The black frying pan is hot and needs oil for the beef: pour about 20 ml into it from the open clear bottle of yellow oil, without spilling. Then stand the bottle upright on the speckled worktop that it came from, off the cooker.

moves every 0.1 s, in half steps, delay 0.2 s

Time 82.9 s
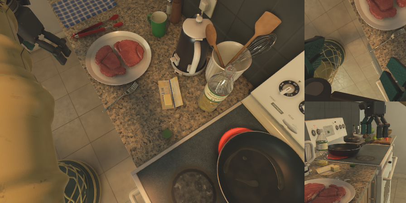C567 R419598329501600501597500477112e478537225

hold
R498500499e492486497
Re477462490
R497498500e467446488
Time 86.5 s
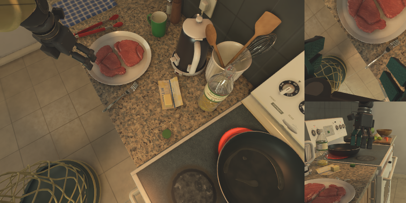C567 R436615337498598522594510466112e434493224

R582548511526516495500e506506512
R589546504528516493500e505506514
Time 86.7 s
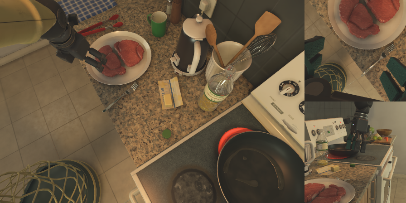C567 R444620339499595530592512463112e435494226

R596544499527518490500e505506514
R599538492527518490500e504506515
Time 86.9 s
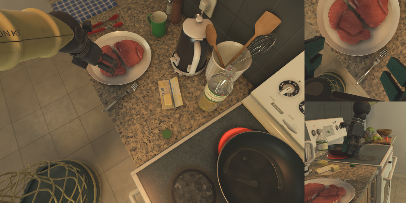C567 R453625340503592539590515459112e436495227

R602534484527518488500e502504517
R605530476528518483500
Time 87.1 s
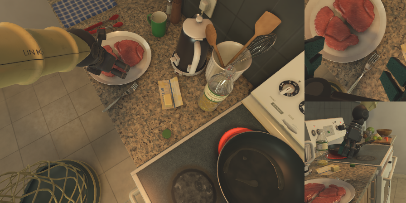C567 R464630339508588547588516455112e438496228

R604524468526516482500
R604516461526516479500
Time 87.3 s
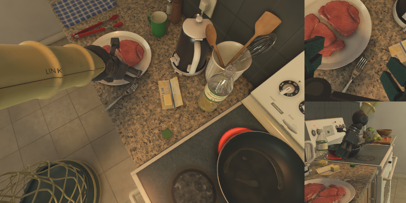C567 R472632338514584553586516452112e438496229

R602510454526518479500e498506519
R598504449524516478500
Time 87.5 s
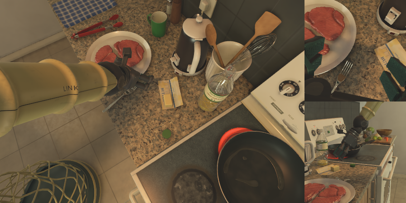C567 R484635334522577560584516448112e439497230

R593498442521516476500
R586494439518516476500e498504523
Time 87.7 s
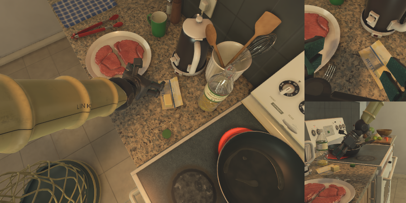C567 R497636328533567566582514444112e441499231

R577490440518514476500e499504522
R571486438515512476500e500506520
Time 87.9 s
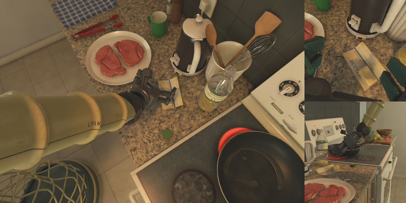C567 R506635321542560568580512441112e441500232

R564482438514510478500e501506518
R556480442514510478500e501504516
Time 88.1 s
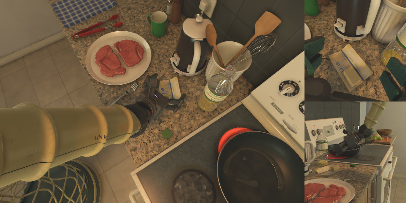C567 R514634315549552570578509438112e442500234

R545480446510510480500e501506516
R538482453509508482500e500504513
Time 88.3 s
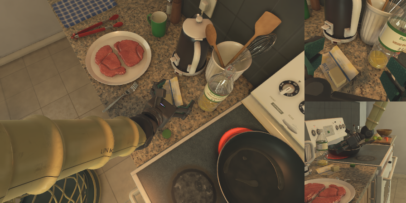C567 R519633310554546570577507437112e442501234

R531482458508506483500e502504511
R524486465507506488500e501504508
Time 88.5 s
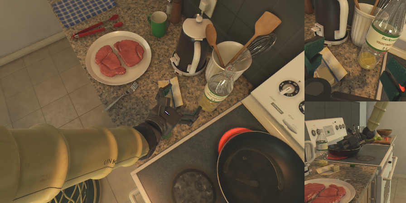C567 R524631305559540570575504434112e442501235

R516488475504504491500e500502507
R510490483503502492500e501502506
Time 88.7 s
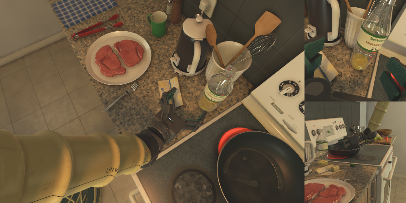C567 R527629300562535570574502433112e443502236

R504494491
hold
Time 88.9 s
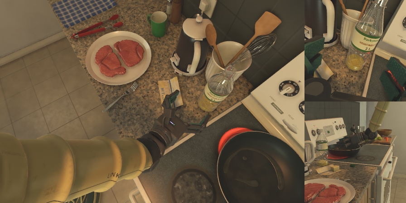C567 R529628298564531570574500432112e443502236

hold
hold
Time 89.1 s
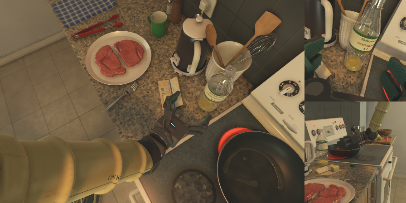C567 R529628297564531570574500432112e443502236

hold
hold
R497498500
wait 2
R514506508501500498500e500512533
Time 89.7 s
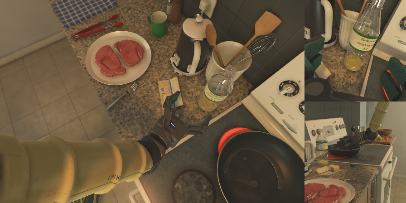C567 R529628297565531570573500432112e443502237

R531516518e507526560
R550526533502500497500e526540555
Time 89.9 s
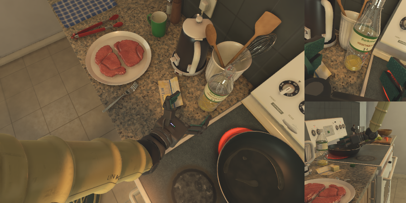C567 R529628297565531570573500432112e443502237

R564530541505502496500e544552535
R574528548505502496500
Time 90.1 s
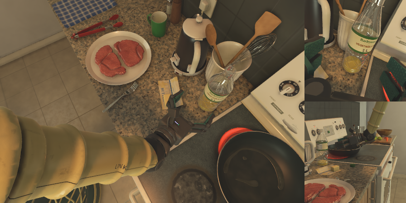C567 R534630300565530570574500432112e443505243

R575524556502500497500
R566516559
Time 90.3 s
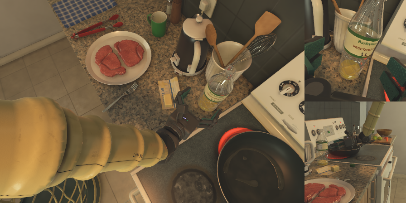C567 R544634306566527570573500432112e450513248

R553508552501500498489
R536500535
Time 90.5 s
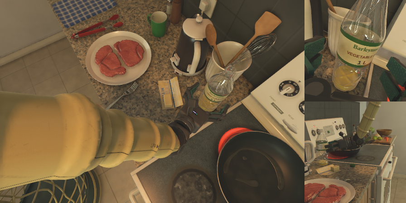C567 R551636313566526571573500432112e454518251

R523498522
R509498512
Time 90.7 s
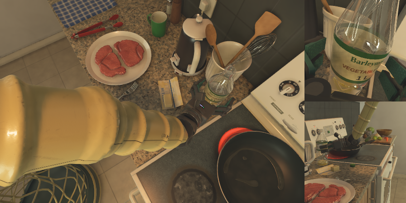C567 R556637317566526571573500432101e456521253

hold
hold
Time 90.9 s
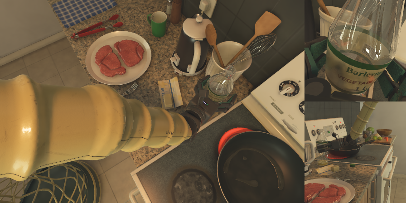C567 R557637319566526571573500432101e457522253

R498496499500500500470
hold
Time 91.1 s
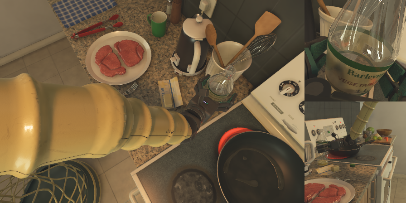C567 R557637319566526571573500432101e457522253

R499498502
hold
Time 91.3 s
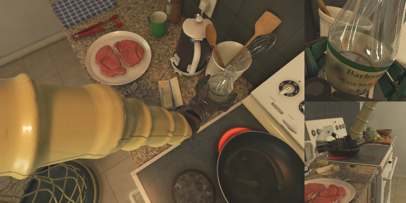C567 R557637319566526571573500432092e457522253

hold
hold
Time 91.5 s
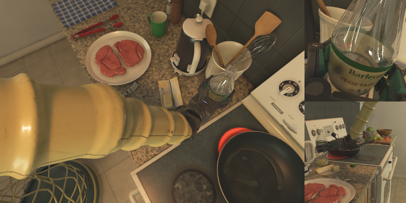C567 R557636319566526571573500432076e457522253

R498488499503500502493
R500476497505502506500
